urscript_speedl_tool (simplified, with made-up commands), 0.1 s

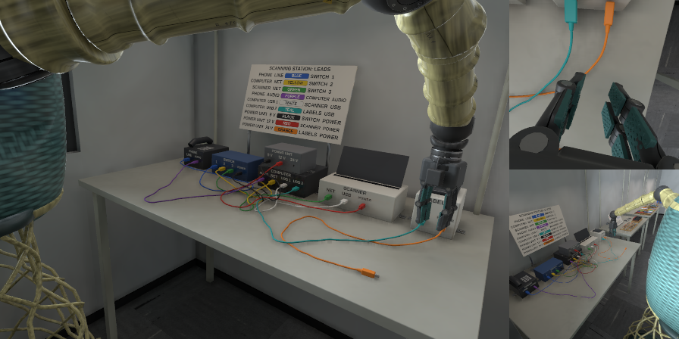R 450 312 735, 2 100 1, 63 0 -78, 36. Base. Camera 1188, 1 27 96, 100 -4 0

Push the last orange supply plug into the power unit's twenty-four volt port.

speedl(in_tool([-0.239, 0.018, 0.000, 0.02, 0.01, 1.31]), a=5)
rq_move(174)
set_base([0.000, 0.000, 0.00])
